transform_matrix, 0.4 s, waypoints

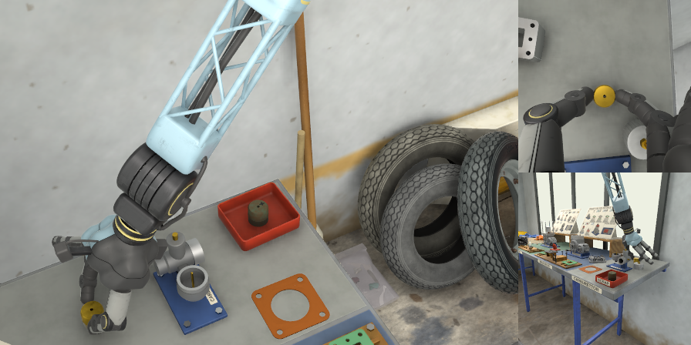R 925 -154 41, 45 3 -89, 18 -98 6, 30, tips 0 -28 176, 30 122 159, 0 25 178, -30 120 161. Camera 803 567 1045, -13 -68 -72, -98 19 -1
matrix: 0.876 0.181 0.447 0.925 0.187 -0.982 0.031 -0.154 0.445 0.057 -0.894 0.041; gripper: 0.030; thumb: 0.000 -0.028 0.176; index: 0.030 0.122 0.159; middle: 0.000 0.025 0.178; ring: -0.030 0.120 0.161

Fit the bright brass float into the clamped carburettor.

matrix: 0.876 0.181 0.447 0.925 0.187 -0.982 0.031 -0.154 0.445 0.057 -0.894 0.046; gripper: 0.013; thumb: 0.000 -0.014 0.171; index: 0.030 0.110 0.169; middle: 0.000 0.005 0.170; ring: -0.030 0.109 0.170
